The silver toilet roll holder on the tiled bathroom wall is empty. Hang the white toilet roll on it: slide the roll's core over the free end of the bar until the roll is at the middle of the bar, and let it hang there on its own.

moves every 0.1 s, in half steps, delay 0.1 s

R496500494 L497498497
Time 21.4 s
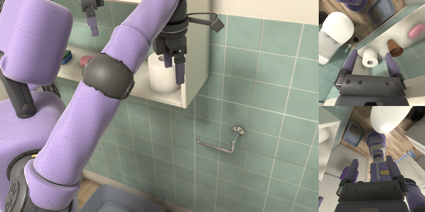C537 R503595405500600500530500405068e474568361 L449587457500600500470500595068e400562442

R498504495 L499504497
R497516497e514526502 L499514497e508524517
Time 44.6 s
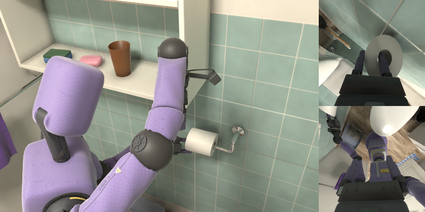C537 R503629405500600500530500405068e488607357 L518724477590538522523416549033e435700427

L499500497500500500513
hold
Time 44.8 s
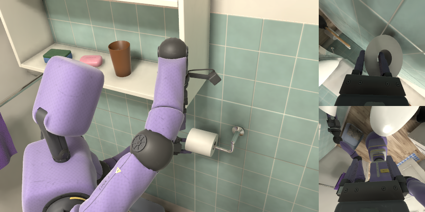C537 R503629405500600500530500405068e488607357 L518724477590538522523416549033e435700427

hold
hold
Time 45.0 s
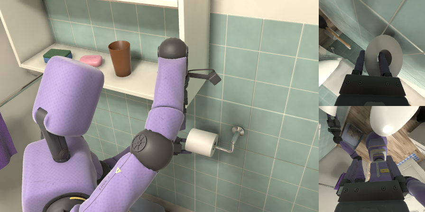C537 R503629405500600500530500405068e488607357 L518724477590538522523416549045e435700427

hold
hold
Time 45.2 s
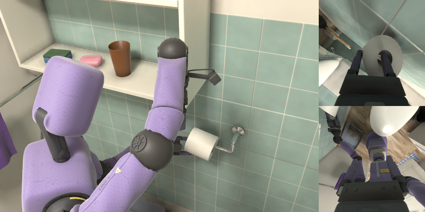C537 R503629405500600500530500405068e488607357 L518724477590538522523416549046e435700427

L496498500
L490498502
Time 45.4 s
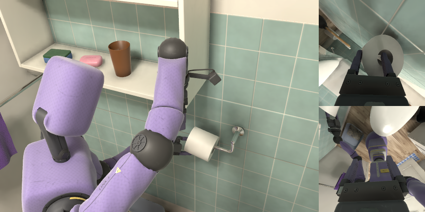C537 R503629405500600500530500405068e488607357 L518724477590538522523416549046e435700427

L483498503503500499500e498500499
L477496507e493502501
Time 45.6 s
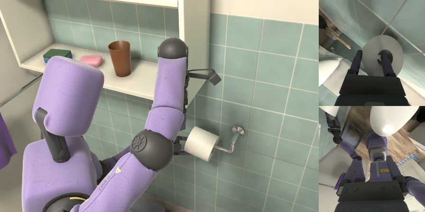C537 R503629405500600500530500405068e488607357 L517725478590538522523416549046e434700428

L476492513503502499508e490500511
L479488517505504498500
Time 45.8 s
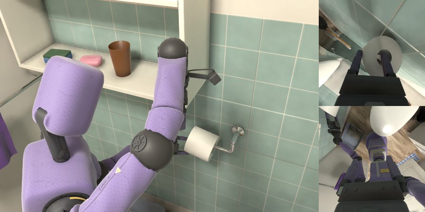C537 R503629405500600500530500405068e488607357 L514724479590537523523415548046e432701428

L489482519505502498519
L501476518503502499500
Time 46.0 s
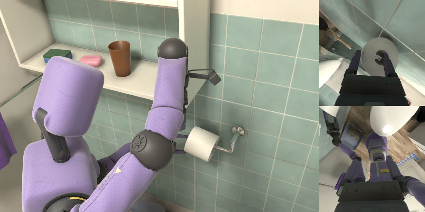C537 R503629405500600500530500405068e488607357 L512723481591536522523414546061e431700430

L508478510503502499503
L515486500
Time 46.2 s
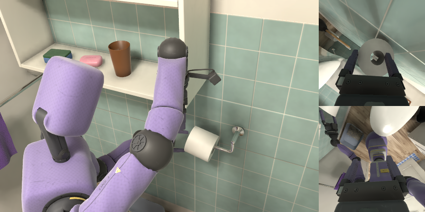C537 R503629405500600500530500405068e488607357 L513721483591536522523414546065e432700431

L520492494
L521498488
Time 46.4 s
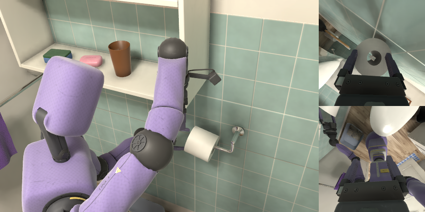C537 R503629405500600500530500405068e488607357 L515720483591536522523414545068e434699432

L523500484
L523498484
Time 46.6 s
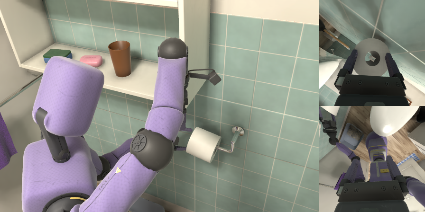C537 R503629405500600500530500405068e488607357 L518720482591536522523414545068e436699431

L522498486
L522498486
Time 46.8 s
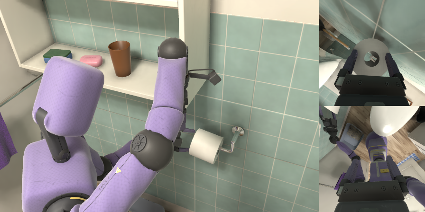C537 R503629405500600500530500405068e488607357 L520720481591536522523414545068e438699431

L520500485
L520500485
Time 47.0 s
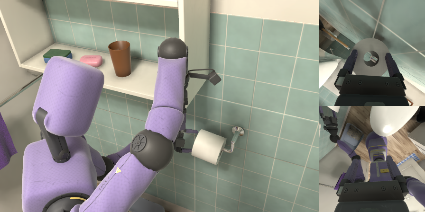C537 R503629405500600500530500405068e488607357 L523720479591536522523414545068e439698430

L517500488
L511498490
